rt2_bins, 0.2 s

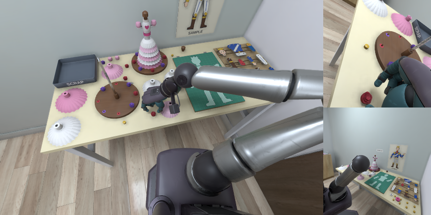R 298 203 41, 0 0 -100, 7 100 0, 21, tips 15 21 124, 15 72 125, 7 43 74, -10 41 65, -21 39 59. Base. Camera 9 155 546, 52 2 -86, 3 -100 0

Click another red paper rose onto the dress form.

0 128 128 118 128 128 128 209 128 131 128 128 124 128 128 128 128 128 128 128 128 128 128 128 128 128
